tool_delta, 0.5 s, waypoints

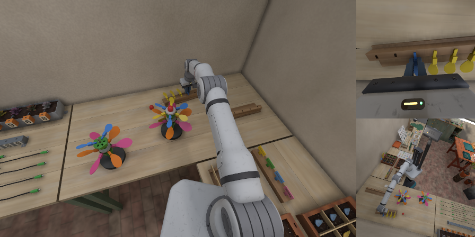R 64 749 792, -6 99 11, -92 -1 -39, 9. Base. Head 11 53. Camera 801, 0 80 60, 100 0 0

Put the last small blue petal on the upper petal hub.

R497523447497500477497 B500500500
